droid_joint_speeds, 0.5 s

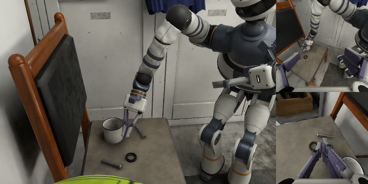R joints 155 -6 -22 113 137 -44 24, 548 -269 579, 65 14 -75, 35 -93 12, 1. L joints 130 41 106 84 146 80 -63, 441 48 872, -30 -82 -48, -94 35 -2, 120. Torso joints 241. Camera 1087 231 1187, -67 -55 -50, -63 78 0

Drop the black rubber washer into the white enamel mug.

[-0.37, -0.11, 0.08, -0.24, 0.33, -0.04, -0.14, 0.50, 0.00, 0.00, 0.00, 0.00, 0.00, 0.00, 0.00, 0.00, 0.000]
